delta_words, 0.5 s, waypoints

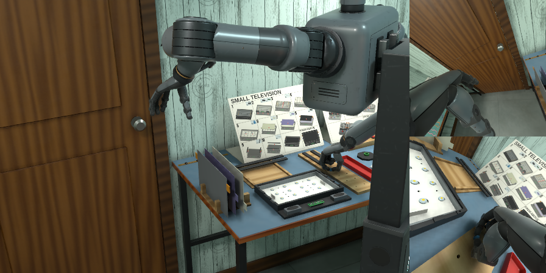R 474 955 1839, 0 100 0, -76 0 66, 0, tips 17 32 109, 24 54 110, 6 44 75, -13 40 67. L -123 532 1464, -1 100 -1, 81 0 -59, 96, tips 17 13 122, 29 -106 123, 6 -107 125, -18 -107 121. Base. Camera 968, -2 39 92, 100 5 0

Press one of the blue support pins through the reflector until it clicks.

R right 1 down 1 tipaway 0t501506497i499494496m500500494r500500494 L right 0 B500500500
